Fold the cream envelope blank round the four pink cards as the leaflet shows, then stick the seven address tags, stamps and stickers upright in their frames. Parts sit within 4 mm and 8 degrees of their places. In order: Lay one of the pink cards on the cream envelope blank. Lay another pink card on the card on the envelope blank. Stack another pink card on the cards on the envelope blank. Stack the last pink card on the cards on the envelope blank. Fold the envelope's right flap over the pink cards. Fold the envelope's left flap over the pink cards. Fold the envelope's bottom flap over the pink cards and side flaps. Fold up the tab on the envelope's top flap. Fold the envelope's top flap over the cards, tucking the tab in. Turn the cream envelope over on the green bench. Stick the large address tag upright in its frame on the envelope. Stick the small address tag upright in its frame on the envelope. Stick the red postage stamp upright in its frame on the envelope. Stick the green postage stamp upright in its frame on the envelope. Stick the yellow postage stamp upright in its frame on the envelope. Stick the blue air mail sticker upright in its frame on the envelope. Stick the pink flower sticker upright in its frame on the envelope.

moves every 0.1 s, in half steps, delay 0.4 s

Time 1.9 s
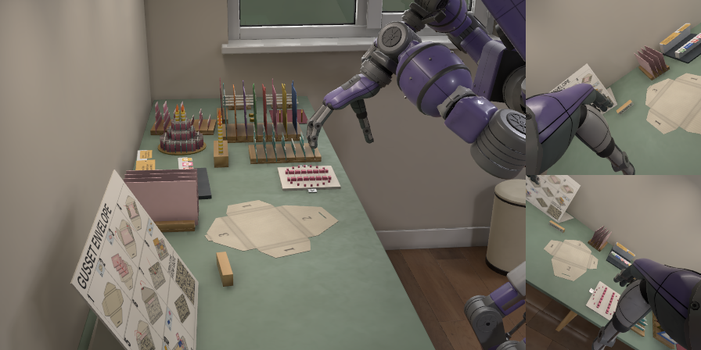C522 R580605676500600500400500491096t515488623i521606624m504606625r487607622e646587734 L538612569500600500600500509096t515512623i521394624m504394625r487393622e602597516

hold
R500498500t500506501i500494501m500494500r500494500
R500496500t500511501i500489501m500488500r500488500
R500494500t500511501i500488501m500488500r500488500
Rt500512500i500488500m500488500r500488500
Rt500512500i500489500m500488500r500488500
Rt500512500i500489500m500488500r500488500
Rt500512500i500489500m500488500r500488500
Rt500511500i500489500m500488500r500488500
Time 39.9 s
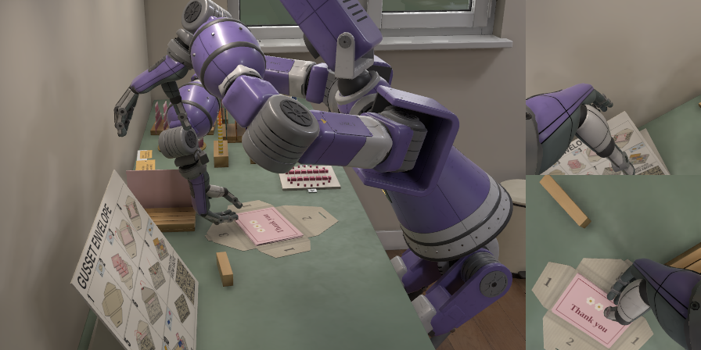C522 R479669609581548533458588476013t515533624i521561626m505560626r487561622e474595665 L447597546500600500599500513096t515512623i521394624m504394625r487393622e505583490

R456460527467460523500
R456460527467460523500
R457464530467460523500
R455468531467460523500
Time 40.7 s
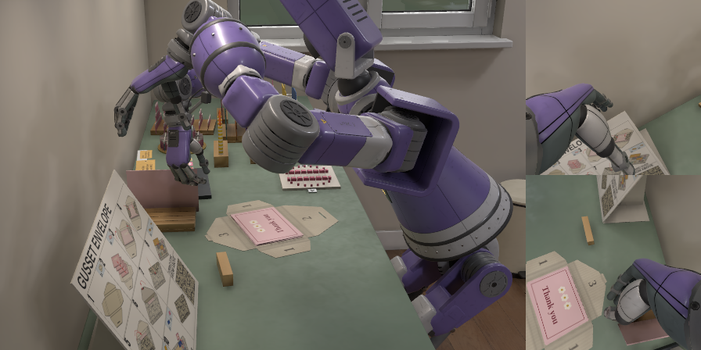C522 R460649617543582537463554424013t515533624i521561626m505560626r487561622e484589682 L447597546500600500599500513096t515512623i521394624m504394625r487393622e505583490

R441498540468462521500e512520517
R443498537471466521500
R457500530478472516500
R472502519487482510500
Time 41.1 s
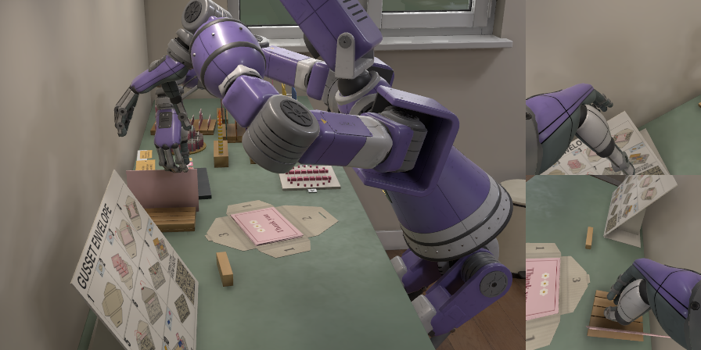C522 R448646624519595524481528406013t515533624i521561626m505560626r487561622e490594690 L447597546500600500599500513096t515512623i521394624m504394625r487393622e505583490

hold
R496500502499498502500
hold
hold
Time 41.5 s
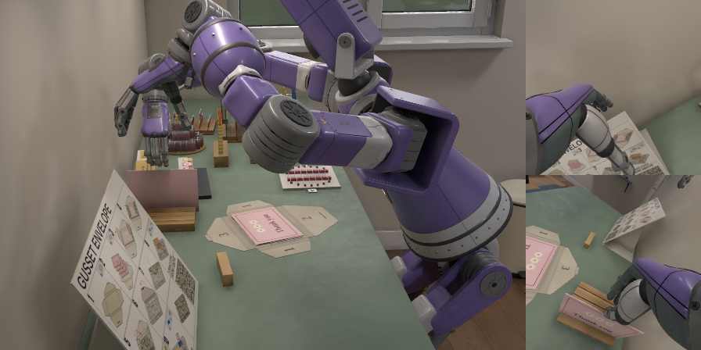C522 R436645631502600506503506400013t515533624i521561626m505560626r487561622e492598693 L447597546500600500599500513096t515512623i521394624m504394625r488393622e505583490

R500504500
R500508500
R500518500
R500526500
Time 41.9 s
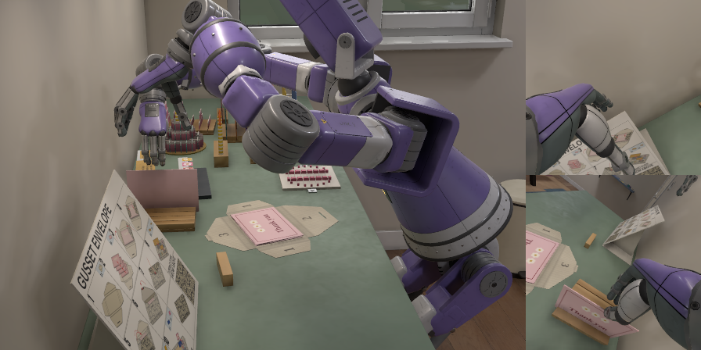C522 R434646632500600504506504400013t515533624i521561626m505560626r487561622e491599692 L447597546500600500599500513096t515512623i521394624m504394625r488393622e505583490

R502532501
R500532503t500503500i500496500m499497500r501496500
R499524502t500505500i500494500m499494500r501494500
R499512502t500505500i500494500r500494500
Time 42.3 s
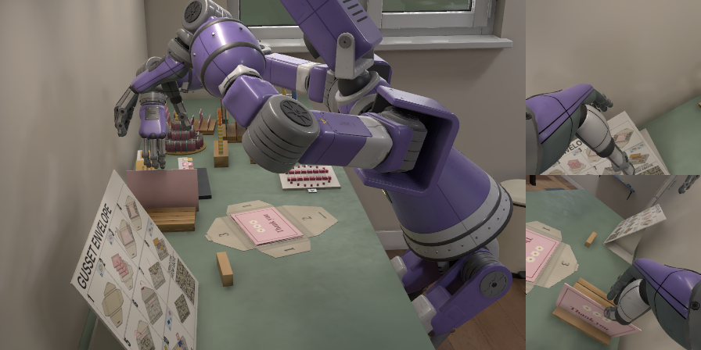C522 R434648632500600504506504400013t515533624i521561626m505560626r487561622e491600692 L447597546500600500599500513096t515512623i521394624m504394625r487393622e505583490

R500506500t500505500i500493500m500494500r500494500
Rt500504500i500494499m500495499r500495500
Rt500504500
R502500501t500504499m501499499r500494499
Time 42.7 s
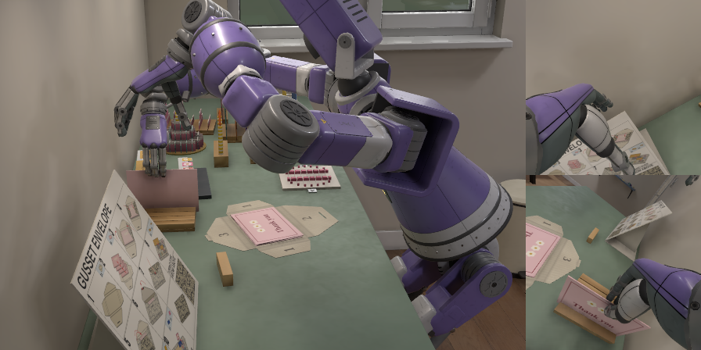C522 R434654632500600504506504400005t515536624i521557626m504556626r488557622e491602693 L447597546500600500599500513096t515512623i521394624m504394625r487393622e505583490

Rt501509497i500496499m501499499
R499500502t502513495i500494498m501497499r500497499
Rr501497499
Rr501496498
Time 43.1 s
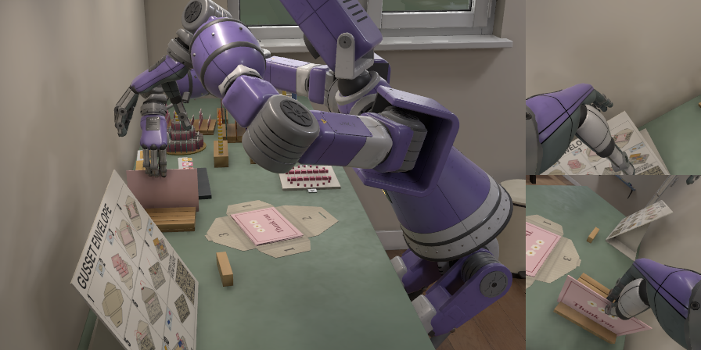C522 R434654632500600504506504400000t515538625i521552626m503552626r488552622e491603693 L447597546500600500599500513096t515512623i521394624m504394625r487393622e505583490

Rt501511496
hold
Ri499495498m500498499r501497499
R500492500
R501480498t501513495
R501460498e498480499
R505448497504504498500e503470500
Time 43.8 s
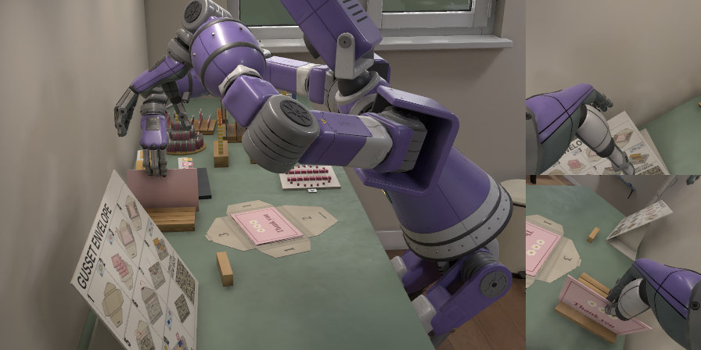C522 R434654633500600504506504400000t515539625i522551625m504551625r487551622e492603693 L447597546500600500599500513096t515512623i521394624m504394625r487393622e505583490

R523456487515518491500
R544480476525532484500
R557496473534540479500
R559500473536544477500
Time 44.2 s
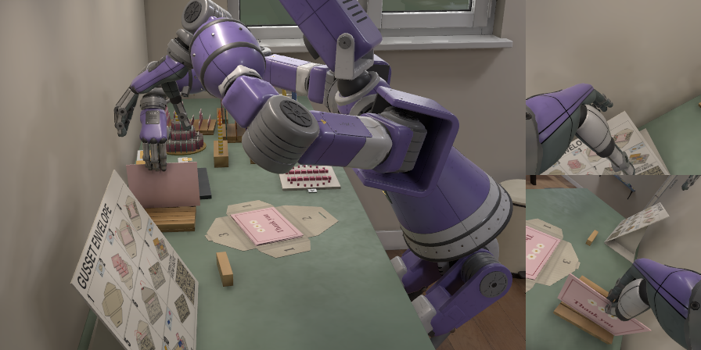C522 R434650632500600504506504400000t515539624i521551626m504552625r488551623e492601693 L447597546500600500599500513096t515512623i521394624m504394625r487393622e505583490

R561502471536546477500
R562504472536546477500
R561510474536544477500e482468471
R564518474536544477500
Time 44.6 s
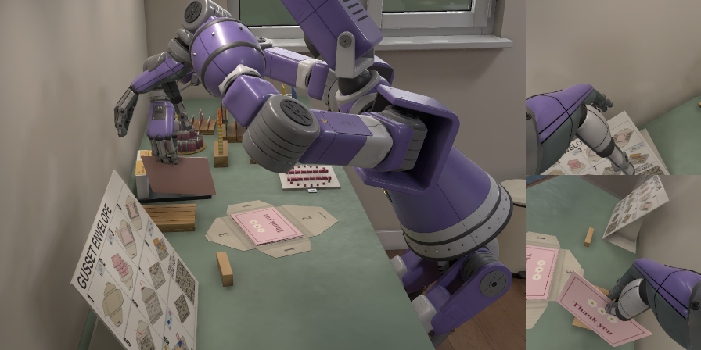C522 R444644629514596522485524404000t515540624i521553626m504551625r488550622e492595692 L447597546500600500599500513096t515512623i521394624m504394625r487393622e505583490

R568528472534542479500
R571538471532542479500
R576552471532542479500
R579558470532540479500e470506457
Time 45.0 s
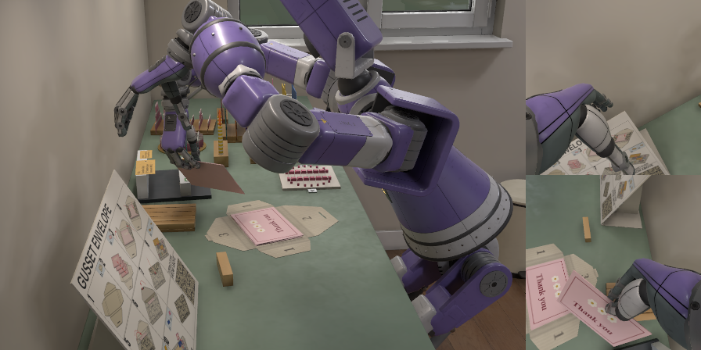C522 R458646624539584537462552423000t515540624i521553626m504551625r488549622e489589687 L447597546500600500599500513096t515512623i521394624m504394625r488393622e505583490

R579562470532538479500e470510457
R574558474529536482500e472518458
R556546480523528487500e479518468
R535530487513518493500e488510480
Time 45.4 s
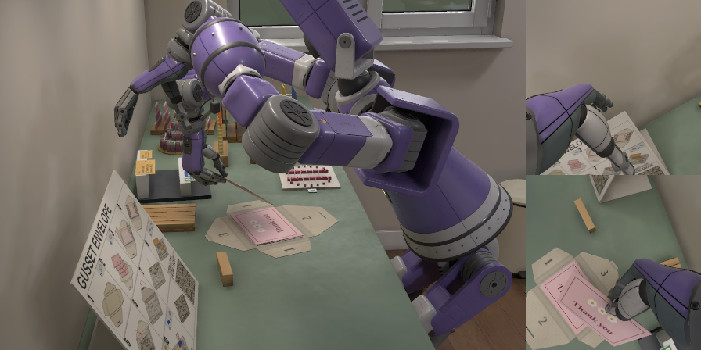C522 R475654618563567540453574452000t515540624i521553626m504551625r488549622e484587680 L447597546500600500599500513096t515512623i521394624m504394625r487393622e505583490

R518514494505510497500t501511496i499492497r500498499
hold
hold
hold
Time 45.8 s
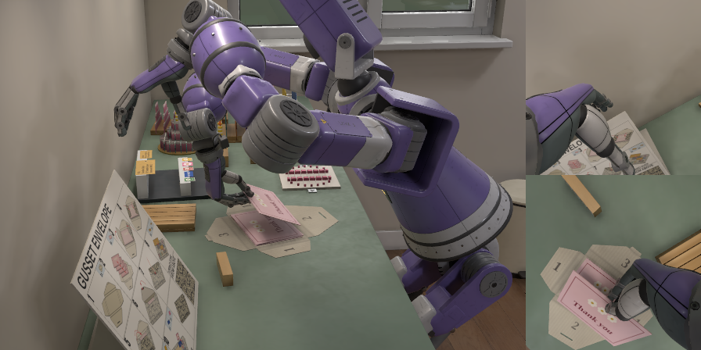C522 R489664613578551536454586478000t515540624i521553626m504551625r488549622e478590671 L447597546500600500599500513096t515512623i521394624m504394625r488393622e505583490

R497504500497496500500
R497508500492490501500
R494516501486486502500
R493524499484484501500
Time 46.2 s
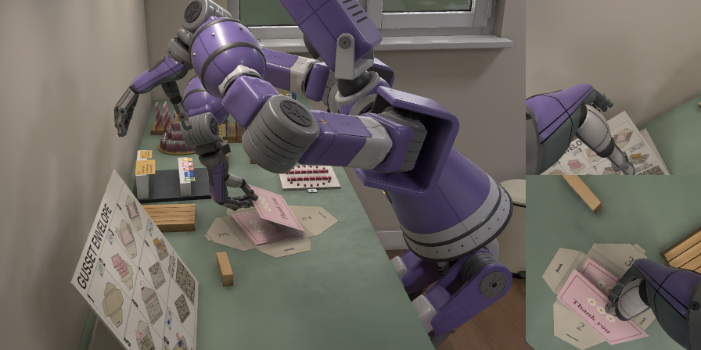C522 R491665613580550534454587480000t516540624i521553626m504552625r488549622e477591670 L447597546500600500599500513096t515512623i521394624m504394625r487393622e505583490

R490530497489488494500
R488534496495496491500t500508498i500494498m500499499
R487534495500500487500t500503499i500498499r500499500
R488530496501502488500t500499500i500501500m500501500r500501500
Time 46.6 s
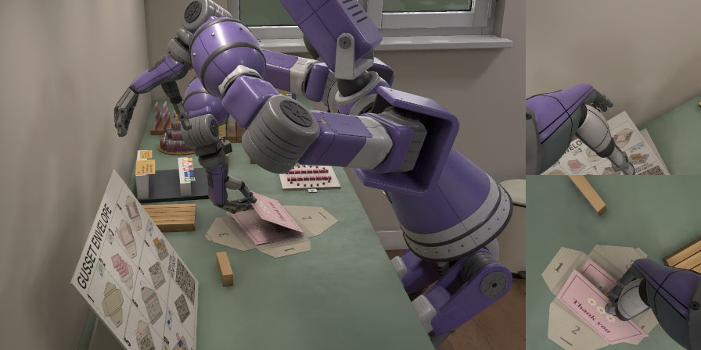C522 R489668613577553536455584471000t516540624i521553626m504552625r488549622e477593671 L447597546500600500599500513096t515512623i521394624m504394625r487393622e505583490

R491518498502502494500t500499500m500501500r500502500
Rt500498500i500502500m500502500r500502500
R500498500t500498500i500502500m500503500r500503500
R500496500500500500500t500494500i500508500m500508500r500507500
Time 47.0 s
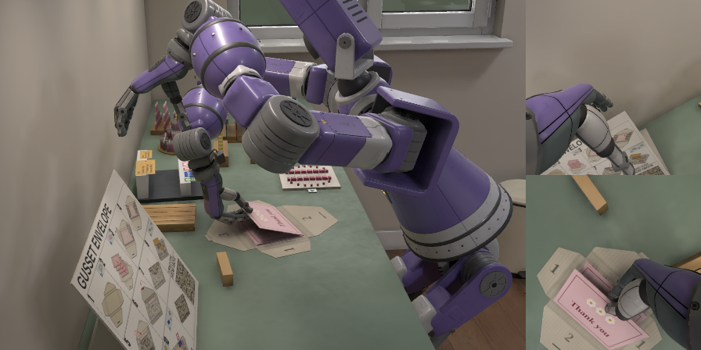C522 R487674612579548537463587467000t516540624i521554626m504552625r487549622e476599670 L447597546500600500599500513096t515512623i521394624m504394625r488393622e505583490

R498494499i500506499r500508499
Rt499497500r500508500
R500498500r500505500
hold
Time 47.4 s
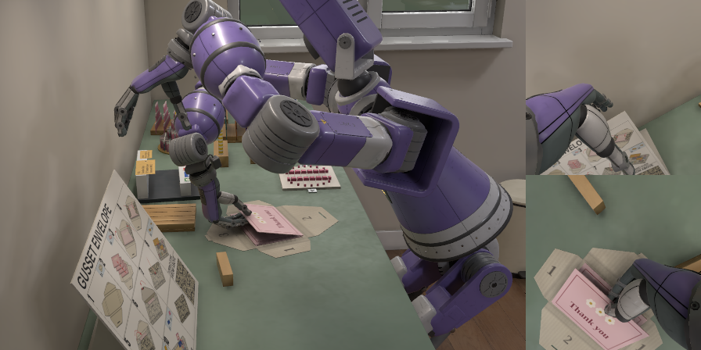C522 R486676612580547537464587468003t516537624i521556626m504555625r487552622e475600668 L447597546500600500599500513096t515512623i521394624m504394625r487393622e505583490

Ri500499500
hold
Rt500499500
R494498498
R488496496
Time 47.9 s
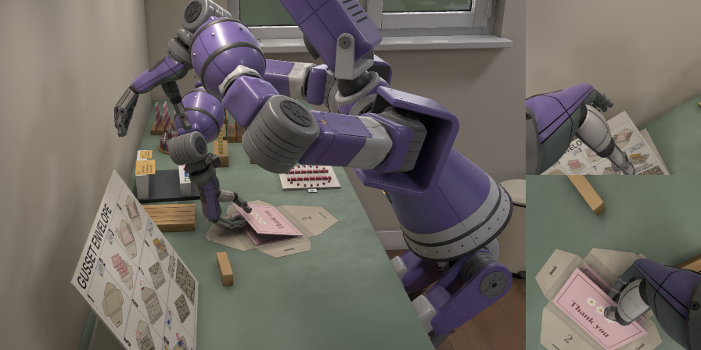C522 R486675611580547537464587468013t515533624i521562625m504561625r487561622e475600668 L447597546500600500599500513096t515512623i521394624m504394625r487393622e505583490

R479492491
R470484487
R468464485e495480484
R474448488e497470485
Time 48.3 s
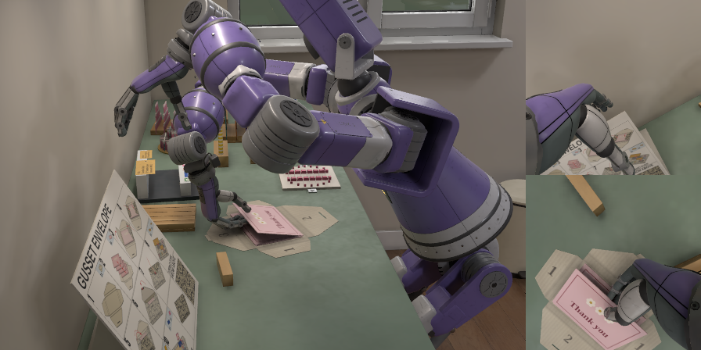C522 R485675611580547537464587468013t515533624i521561625m504561625r487561622e475600668 L447597546500600500599500513096t515512623i521394624m504394625r488393622e505583490

R481450492
R487464495
R492480497
hold
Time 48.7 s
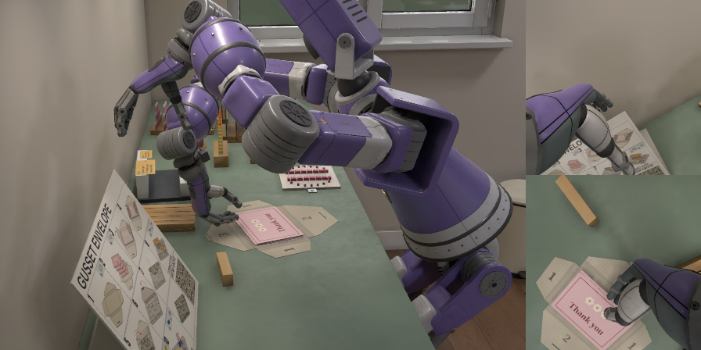C522 R480669609580547537464587468014t515532624i521561625m504561625r487561622e474598665 L447597546500600500599500513096t515512623i521394624m504394625r487393622e505583490

hold
hold
R495498496500504503500
R489498489501510506500
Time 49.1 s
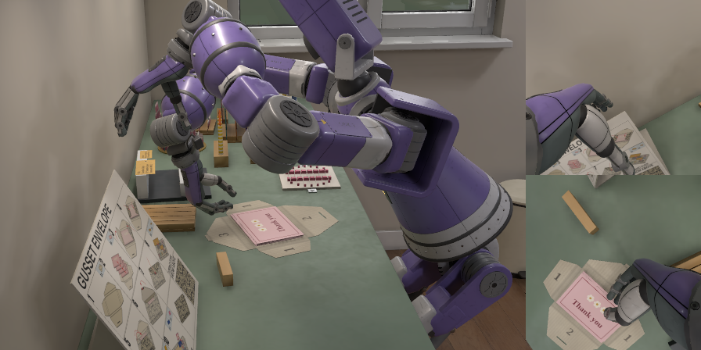C522 R477663608580547537464587468014t515532624i521561625m504561625r487561622e474594664 L447597546500600500599500513096t515512623i521394624m504394625r488393622e505583491

R479496478502520514500
R469494468503530522500
R460490461503538528500
R454490454504544531500e501468486
R451488449503548532500e500464477
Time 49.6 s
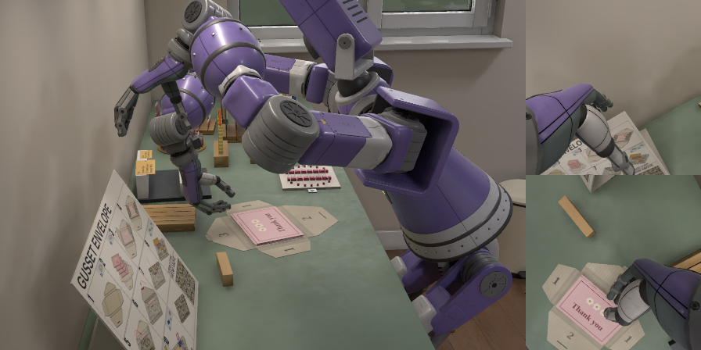C522 R476663606580549533460586470014t515532624i521561625m504561625r487561622e474594664 L447597546500600500599500513096t515512623i521394624m504394625r487393622e505583491

R453490450501546534500
R456492453503544532500
R459490455504542531500
R470492467503532522500
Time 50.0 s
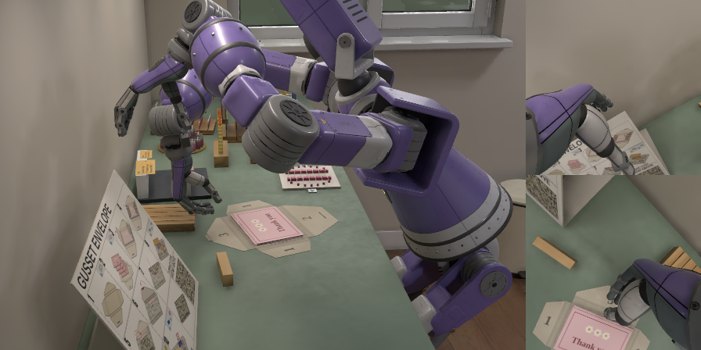C522 R467661596575565512436576487014t515532624i521561625m504561625r487561622e474589662 L447597546500600500599500513096t515512623i521394624m504394625r487393622e505583490

R482496478501520516500
R490498490
hold
R500500500500500500500
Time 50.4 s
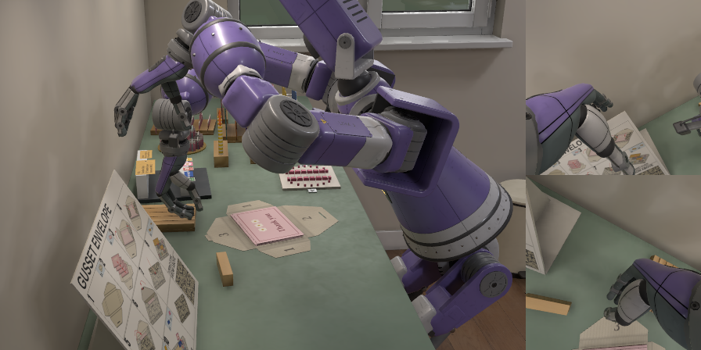C522 R457660586559580493421560511014t515532624i521561625m504561625r487561622e474583655 L447597546500600500599500513096t515512623i521394624m504394625r488393622e505583490

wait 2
R500502500
Re501494496 L500502500e501498498
R500502500e499490494 Le502496497
Re499490494
Re498492496 Le504490495
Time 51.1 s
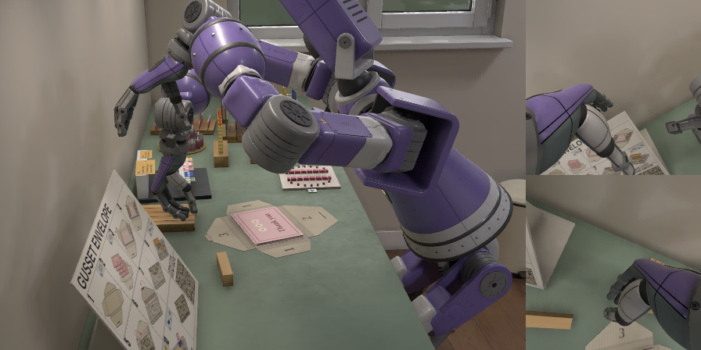C522 R455659584555583489419556516014t515532624i521561625m504561625r487561622e474581653 L447597546500600500599500513096t515512623i521394624m504394625r488393622e505583490

Re499490494 Le504488495
Re499486494 Le506486495
R500504500e499488492 L500504500e506486495
Re498488493 Le506486495
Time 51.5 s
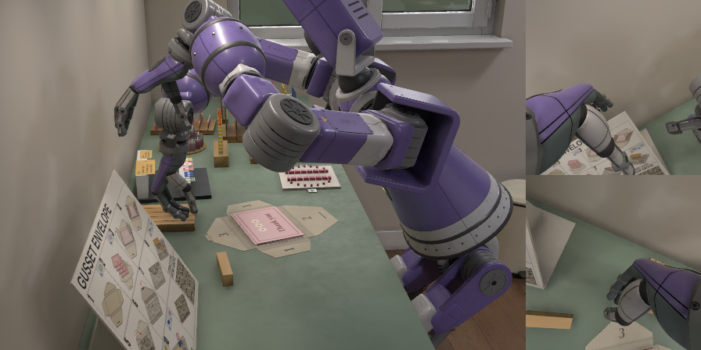C522 R455660584555583489419556516014t515532624i521561625m504561625r487561622e474580652 L447597546500600500599500513096t515512623i521394624m504394625r487393622e505582490

Re499484492 Le506482495
Re499484492 Le506482495
Re499484492 Le508480493
Re500482490 Le509476492
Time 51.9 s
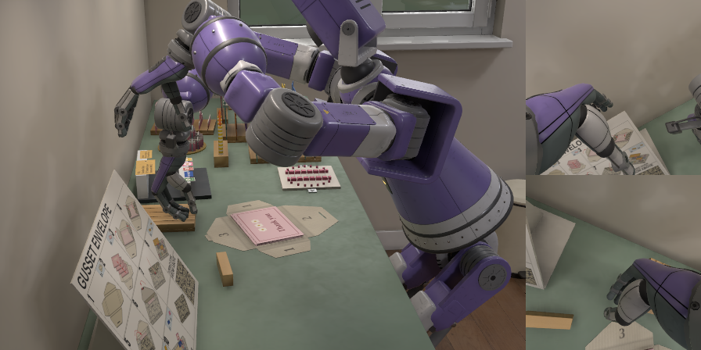C522 R455660584555583489419556516014t515532624i521561625m504561625r487561622e474577651 L447597546500600500599500513096t515512623i521394624m504394625r487393622e506580489

Re501480488 L500504500e509474495
R502502501e504482488 Le509476495
Re503484487 Le510476497
R500500500e505480487 Le512472497
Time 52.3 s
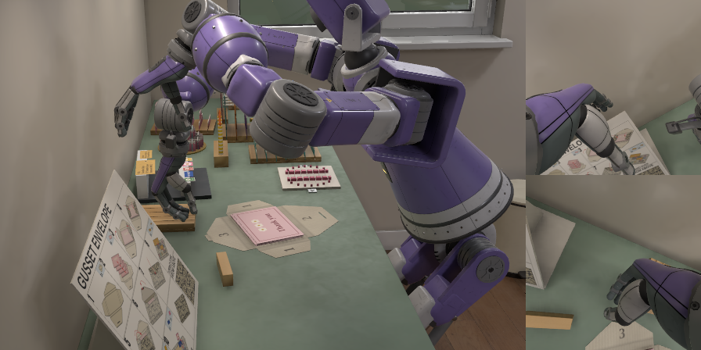C522 R455660584555583489419556516014t515532624i521561625m504561625r487561622e474574650 L447597546500600500599500513096t515512623i521394624m504394625r487393622e508576488

Re506482482 Le512470497
Re508484483 Le513470500
Re511486483 Le513470500
Re514484483 Le514468501
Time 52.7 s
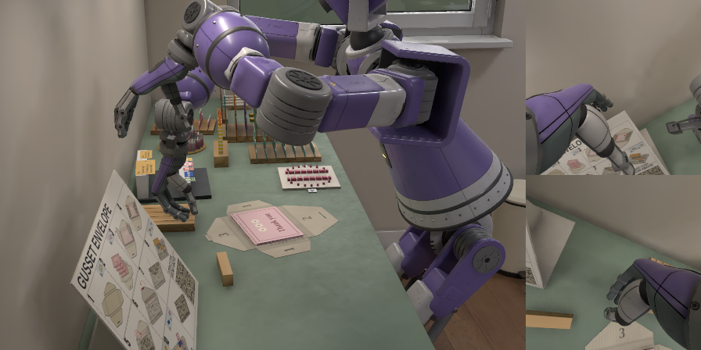C522 R455660584555583489419556516014t515532624i521561625m504561625r487561622e474570647 L447597546500600500599500513096t515512623i521394624m504394625r488393622e510570487

Re516486480 Le515466504
Re519488479 L500500500e516466505
R500500500e523488477 Le518464506
Re522492482 Le515470507
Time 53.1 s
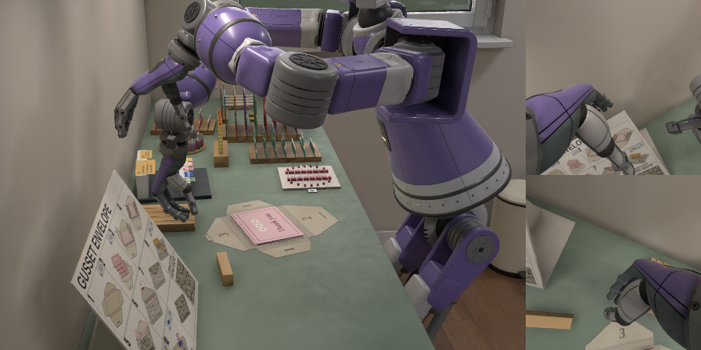C522 R455660584555583489419556516014t515532624i521561625m504561625r487561622e476566644 L447598546500600500599500513096t515512623i521394624m504394625r488393622e513564487

R500500500e519496485 L500500500e512478507
R502500501e517500488 L500500500e511484506
Re515496491 Le509484505
hold
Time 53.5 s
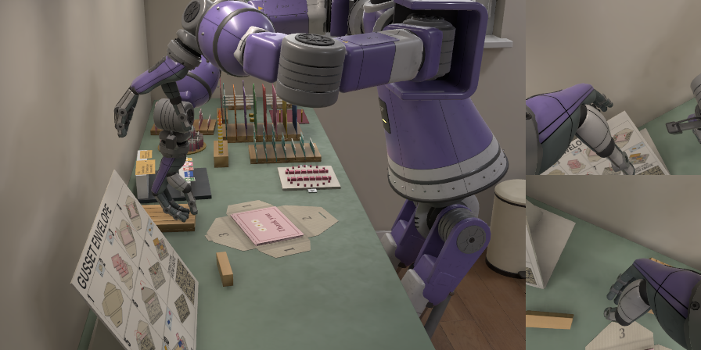C522 R455660584555583489419556516014t515532624i521561625m504561625r487561622e480563640 L447597546500600500599500513096t515512623i521394624m504394625r488393622e516557488

R500498500e508498493 L501498498e506492502
L500494500
R496492499
hold
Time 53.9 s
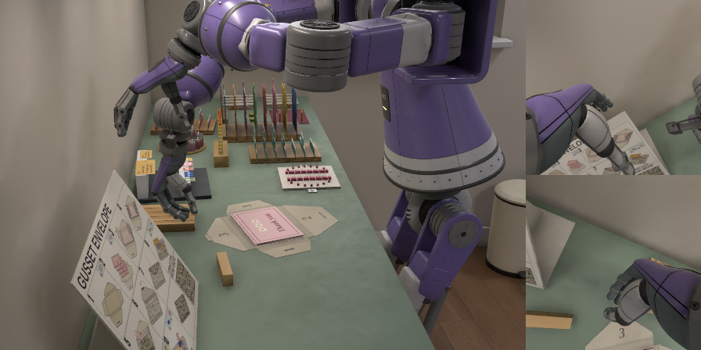C522 R455660583555583489419556516014t515532624i521561625m504561625r487561622e484563637 L447597546500600500599500513096t515512623i521394624m504394625r487393622e518552489

hold
hold
hold
B496498497
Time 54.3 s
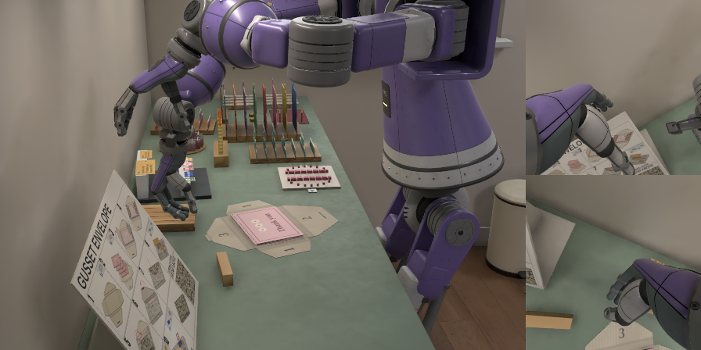C522 R455659583555583489419556516014t515532624i521561625m504561625r487561622e485563636 L447597546500600500599500513096t515512623i521394624m504394625r487393622e519551490

B485494487
B470488473
B457484462
B451481457
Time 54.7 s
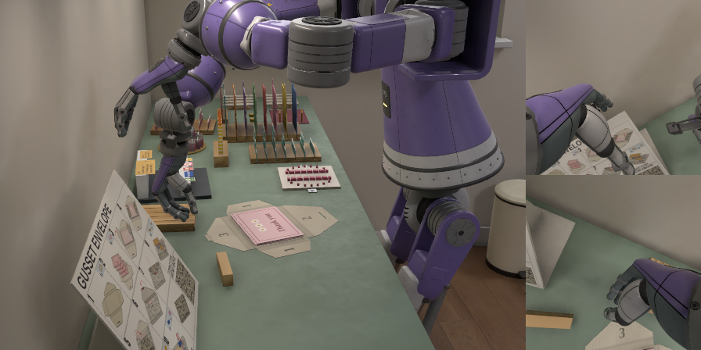C522 R456660584555583489419556516014t515532624i521561625m504561625r487561622e485563636 L447597546500600500599500513096t515512623i521394624m504394625r487393622e519551490

B451481457
L500500497 B458484463
B472489474
B488495488
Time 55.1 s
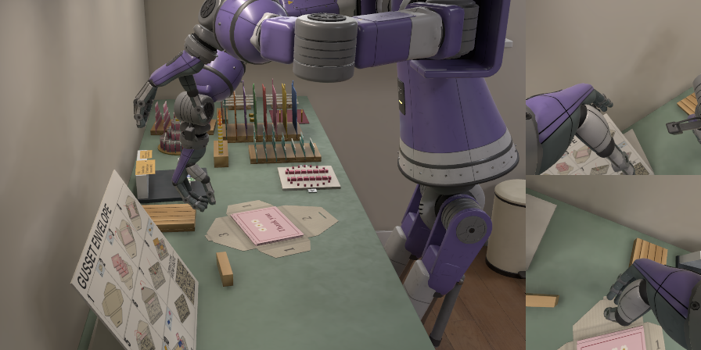C522 R467660600554583484420556522014t515532624i521561625m504561625r487561622e498563648 L456597563500600500600500505096t515512623i521394624m504394625r487393622e522551499

B497495488
B496488475
B491479458
B487474448
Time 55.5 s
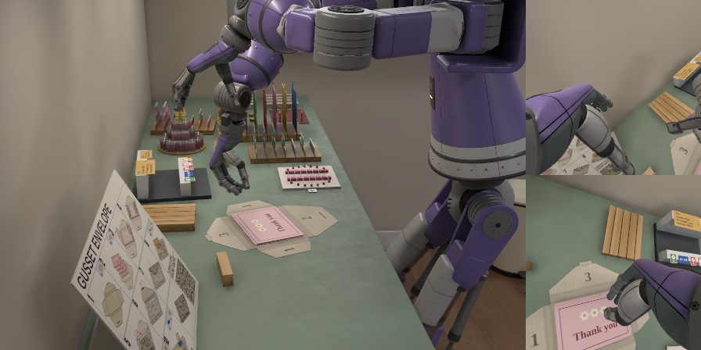C522 R485659619552583479422556530014t515532624i521561625m504561625r487561622e521563664 L470597583500600500600500495096t515512623i521394624m504394625r488393622e529551514

B487475450
B490481462
B495491481
hold
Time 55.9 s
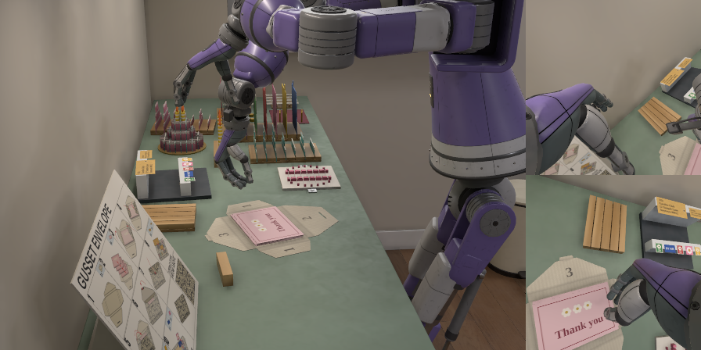C522 R487660633550583475426556537014t515532624i521561625m504561625r487561622e528563674 L470598599500600500599500487096t515512623i521394624m504394625r487393622e526551523

hold
hold
hold
hold
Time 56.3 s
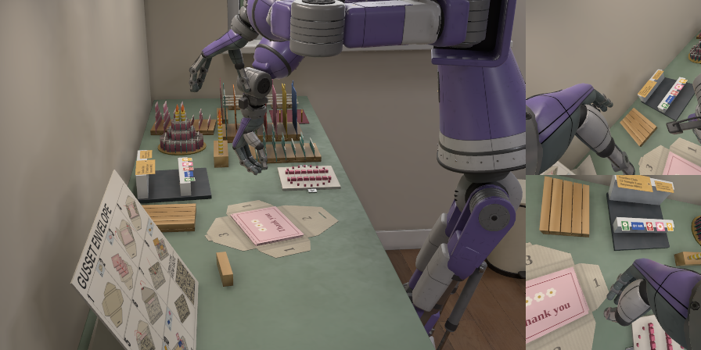C522 R495660651547583470429556543014t515532624i521561625m504561625r487561622e541563690 L474597619500600500597500478096t515512623i521394624m504394625r488393622e522551541

hold
hold
hold
Li499500500m500513500r500505501
